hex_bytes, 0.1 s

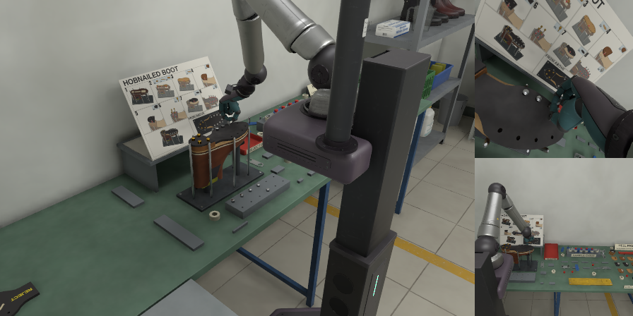R -32 616 1364, 0 100 0, -73 0 69, 0, tips 18 40 106, 20 51 108, 6 44 73, -10 40 65, -21 39 59. Base. Camera 846, 0 49 87, 100 0 0

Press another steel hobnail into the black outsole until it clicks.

8037EA831800800800FF28008008008008008008008017EB8007FE7EB7FF7FF7F1800800800
